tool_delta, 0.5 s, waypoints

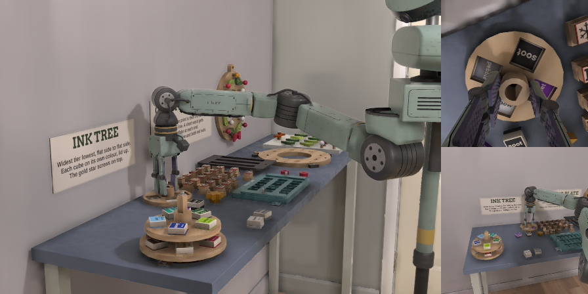R -151 408 1505, 1 100 0, 71 0 71, 36. Camera 450, 0 19 98, 100 0 0

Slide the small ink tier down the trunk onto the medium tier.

R445472435500500516481
